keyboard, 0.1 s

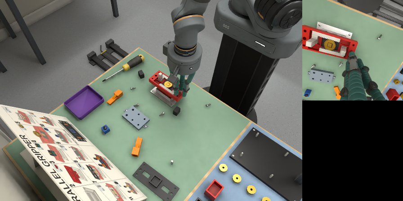R 79 719 542, 0 100 0, 95 0 30, 17. Base. Camera 809, -3 82 57, 100 3 0

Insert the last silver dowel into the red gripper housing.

> a4 f2 s23 q3
